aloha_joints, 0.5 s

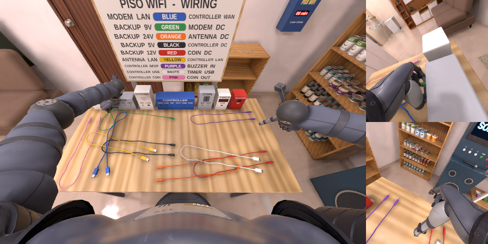R joints 96 78 -113 128 -138 92 -34, 450 -421 164, 34 3 -94, 10 -100 0, 72, tips 15 -12 123, 15 106 124, 6 43 74, -10 40 66, -21 39 60. L joints 74 32 -101 45 -123 82 -48, 649 450 34, 16 5 -99, 26 -97 -1, 0, tips 17 -37 105, 19 -56 107, 6 -45 63, -10 -43 56, -22 -42 51. Torso joints 721. Base. Head 0 54. Camera 121 0 623, 58 0 -81, 0 -100 0
[1.300, 0.562, -1.756, 0.791, -2.149, 1.428, -0.840, 0.00, 0.017, -0.037, 0.105, 0.019, -0.056, 0.107, 0.006, -0.045, 0.063, -0.010, -0.043, 0.056, -0.022, -0.042, 0.051, 1.669, 1.364, -1.973, 2.231, -2.413, 1.611, -0.590, 0.75, 0.015, -0.012, 0.123, 0.015, 0.106, 0.124, 0.006, 0.043, 0.074, -0.010, 0.040, 0.066, -0.021, 0.039, 0.060, 0.721, 0.000, 0.000, 0.000, 0.001, 0.948]

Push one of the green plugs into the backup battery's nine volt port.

[1.297, 0.506, -1.750, 0.687, -2.141, 1.406, -0.888, 0.00, 0.021, -0.054, 0.095, 0.023, -0.039, 0.095, 0.006, -0.045, 0.062, -0.010, -0.044, 0.055, -0.022, -0.042, 0.051, 1.668, 1.357, -1.973, 2.222, -2.410, 1.608, -0.591, 0.75, 0.015, -0.012, 0.123, 0.016, 0.106, 0.124, 0.006, 0.043, 0.074, -0.010, 0.040, 0.066, -0.021, 0.039, 0.060, 0.721, 0.000, 0.000, 0.001, 0.002, 0.948]
